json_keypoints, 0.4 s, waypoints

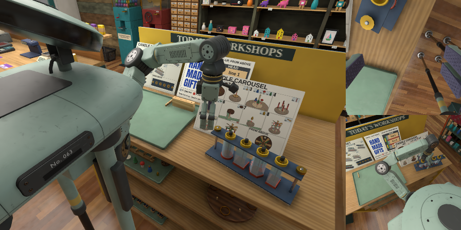R 463 -263 233, 1 -1 -100, -97 -25 -1, 110. Base. Camera -120 -442 652, 72 40 -56, 48 -88 -2
{"arm": {"points": [462.1, -261.6, 353.4, 526.2, -246.7, 233.8, 400.0, -278.8, 233.1]}, "base": [0.0, 0.0, 0.000]}

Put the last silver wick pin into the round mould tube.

{"arm": {"points": [458.1, -256.8, 354.4, 526.2, -239.9, 234.5, 390.6, -274.4, 234.3]}}
